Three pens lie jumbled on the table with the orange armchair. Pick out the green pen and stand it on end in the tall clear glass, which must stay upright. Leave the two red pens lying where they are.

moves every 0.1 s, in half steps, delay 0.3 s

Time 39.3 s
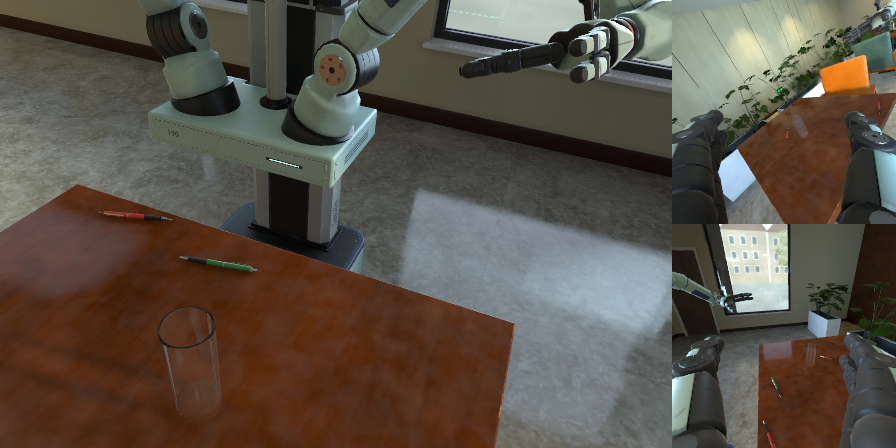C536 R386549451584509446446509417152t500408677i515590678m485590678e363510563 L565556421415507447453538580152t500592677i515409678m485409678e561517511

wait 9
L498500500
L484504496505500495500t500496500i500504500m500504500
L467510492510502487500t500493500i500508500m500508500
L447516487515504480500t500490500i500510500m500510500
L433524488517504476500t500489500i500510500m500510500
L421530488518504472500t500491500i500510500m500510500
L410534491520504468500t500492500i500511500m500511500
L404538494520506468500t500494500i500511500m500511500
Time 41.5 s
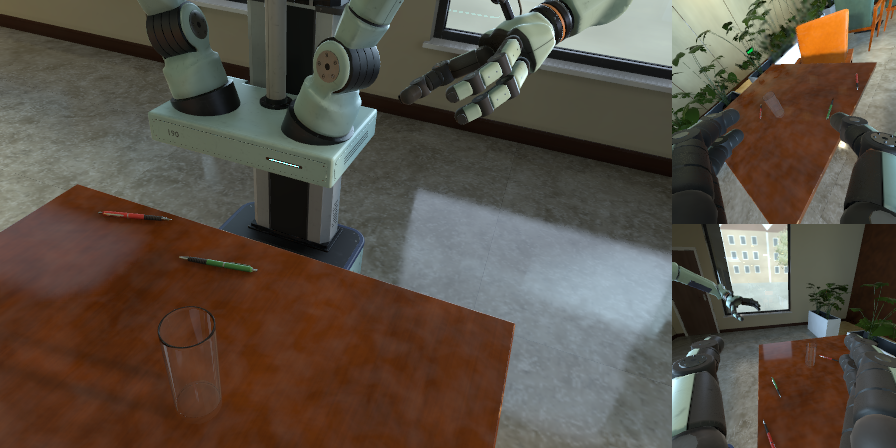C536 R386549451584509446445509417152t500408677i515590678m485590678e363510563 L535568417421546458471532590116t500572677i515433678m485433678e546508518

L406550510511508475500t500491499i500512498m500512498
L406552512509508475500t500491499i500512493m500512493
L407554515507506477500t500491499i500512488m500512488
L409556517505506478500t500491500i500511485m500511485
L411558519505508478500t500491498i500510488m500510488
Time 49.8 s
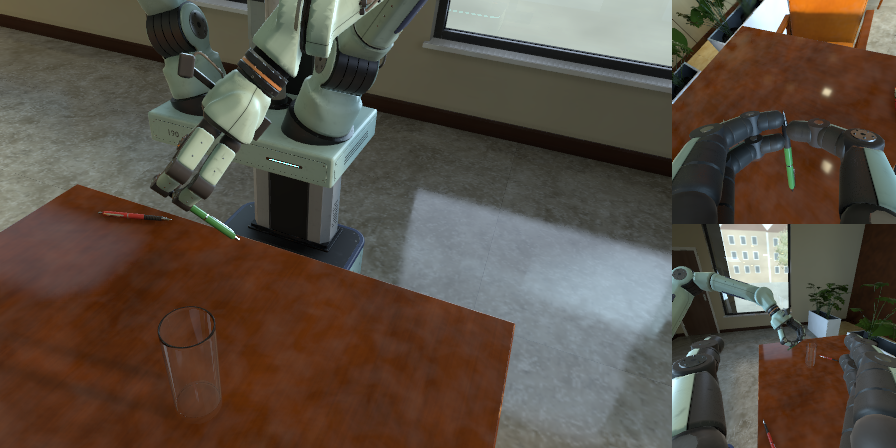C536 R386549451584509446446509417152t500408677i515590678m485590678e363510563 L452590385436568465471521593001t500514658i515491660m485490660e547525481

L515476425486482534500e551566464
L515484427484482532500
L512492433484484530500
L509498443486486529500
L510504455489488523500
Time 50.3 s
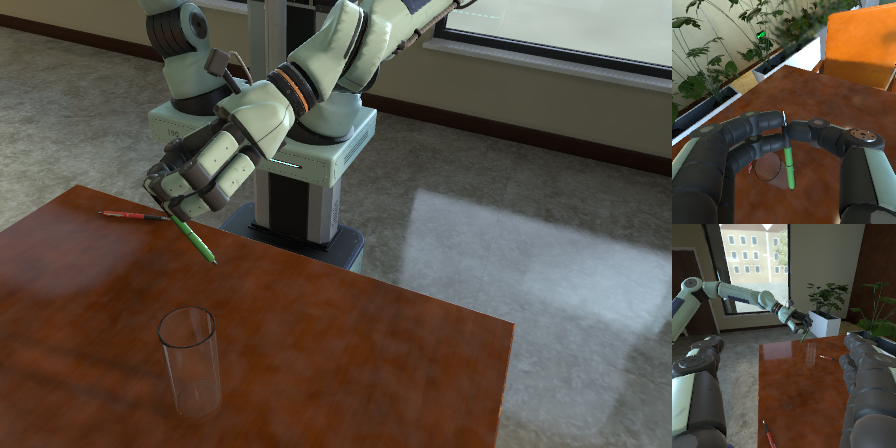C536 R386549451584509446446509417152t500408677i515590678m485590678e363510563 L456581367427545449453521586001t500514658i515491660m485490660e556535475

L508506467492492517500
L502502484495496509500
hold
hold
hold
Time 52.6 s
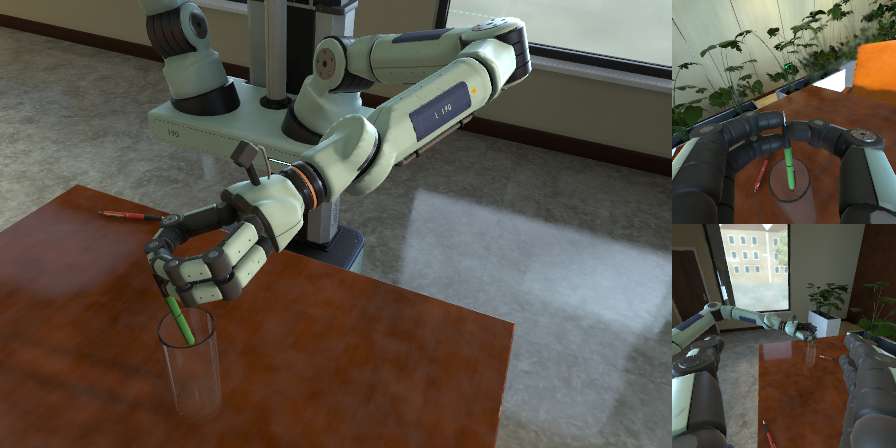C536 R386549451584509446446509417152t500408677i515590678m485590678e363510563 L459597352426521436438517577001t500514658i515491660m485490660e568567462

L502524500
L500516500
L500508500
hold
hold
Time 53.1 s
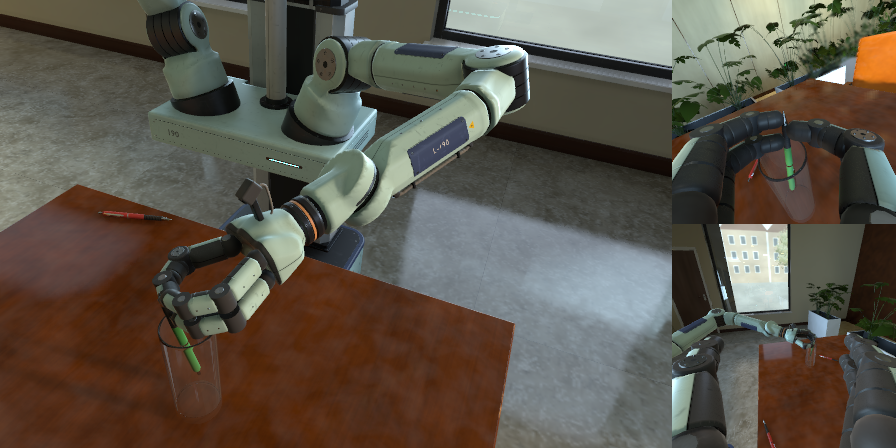C536 R386549451584509446446509417152t500408677i515590678m485590678e363510563 L460608352426521436438517577001t500514658i515491660m485490660e570576460

hold
hold
hold
L502500500
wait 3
L500498500
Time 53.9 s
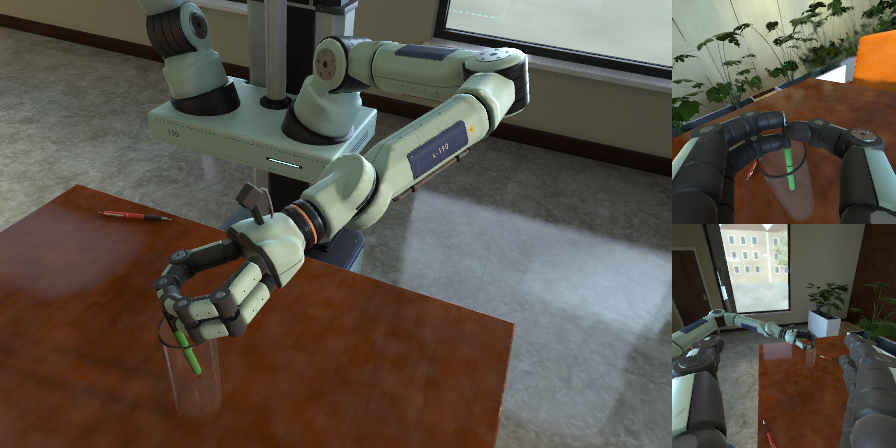C536 R386549451584509446446509417152t500408677i515590678m485590678e363510563 L460609352426521436438517577001t500514658i515491660m485490660e571577460

L500496500t500499500m500501500
Lt500501500i500499500m500499500
L500494500
L500486500t500502500i500498500m500498500
L502474502t500504500i500494500m500495500
L511462511t500507500i500491500m500492500
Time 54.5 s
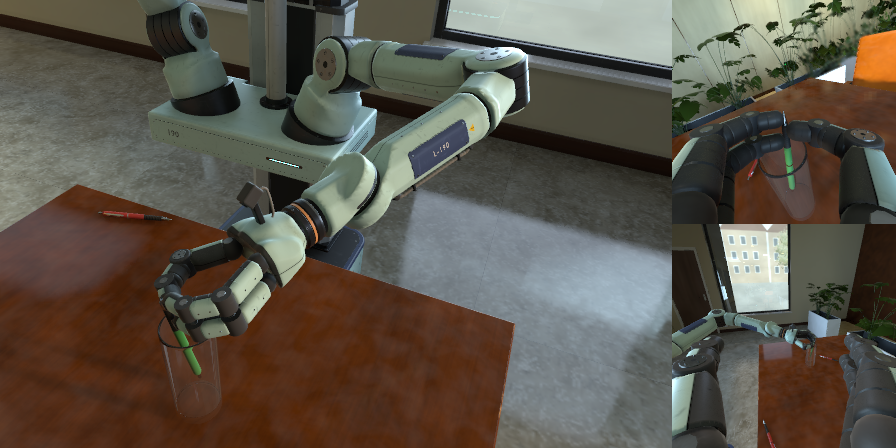C536 R386549451584509446446509417152t500408677i515590678m485590678e363510563 L460608352426521436438517577002t500515658i515490660m485490660e571577460

L522454519t500509500i500489500m500489500
L534450531t500511500i500488500m500488500
L544452538t500511502i500488501m500488501
L551456545t500511501i500488500m500488500
L553464547t500508500i500491500m500491500
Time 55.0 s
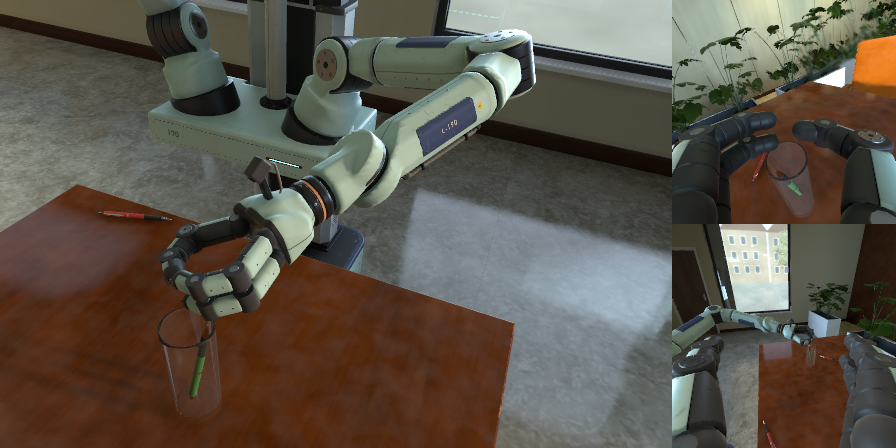C536 R386549451584509446446509417152t500408677i515590678m485590678e363510563 L464598356426521436438517577023t500525658i515479660m485479660e573568466

L551472545i500494500
L544478538t500502500
L535484529
L526490521
L514494514t500499500
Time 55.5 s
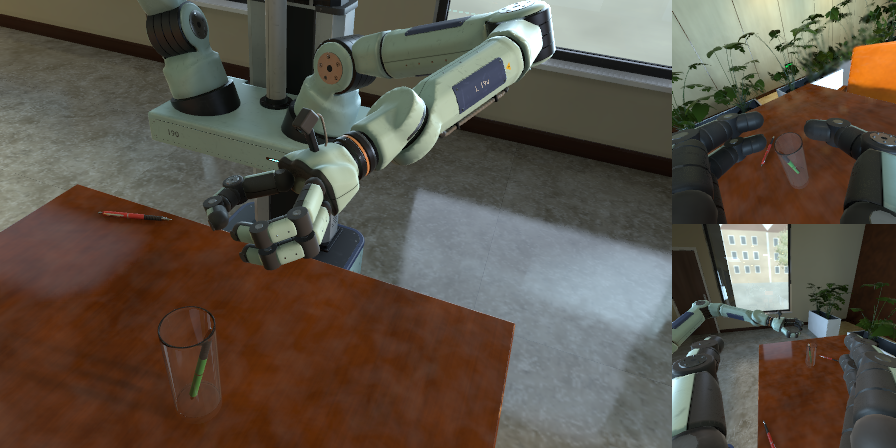C536 R386549451584509446446509417152t500408677i515590678m485590678e363510563 L476590366426521436438517577046t500536659i515467660m485467660e582562478

hold
hold
hold
hold
hold
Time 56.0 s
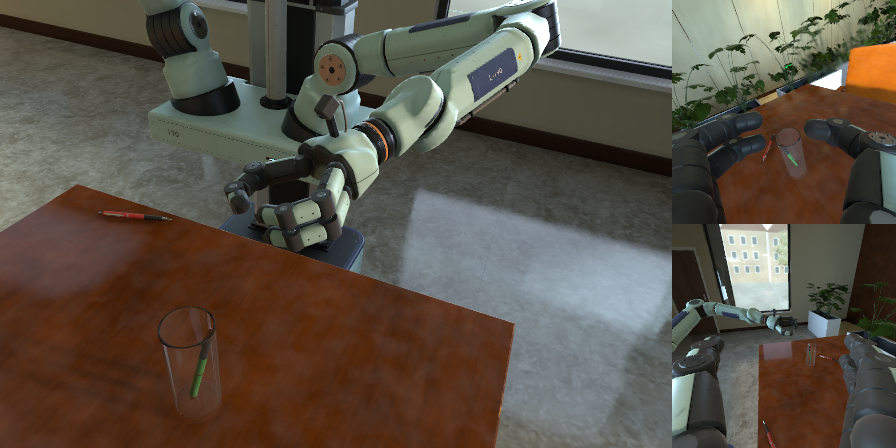C536 R386549451584509446446509417152t500408677i515590678m485590678e363510563 L480588370426521436438517577047t500536659i515466660m485466660e586561484

hold
hold
hold
hold
hold
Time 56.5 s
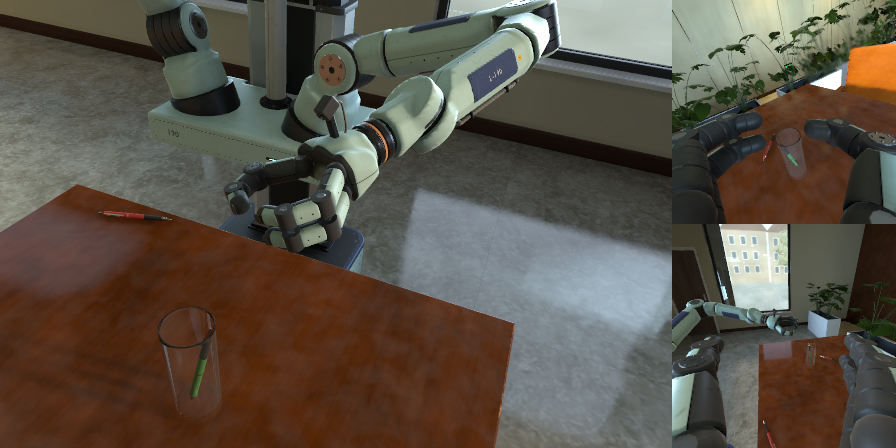C536 R386549451584509446446509417152t500408677i515590678m485590678e363510563 L480588370426521436438517577046t500535659i515466660m485466660e586561484

hold
hold
hold
hold
hold
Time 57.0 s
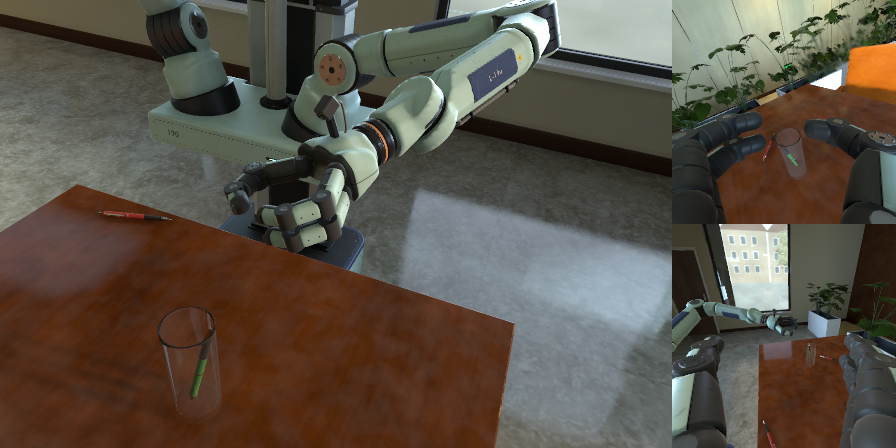C536 R386549451584509446446509417152t500408677i515590678m485590678e363510563 L480588370426521436438517577046t500535659i515466660m485466660e586561484

done
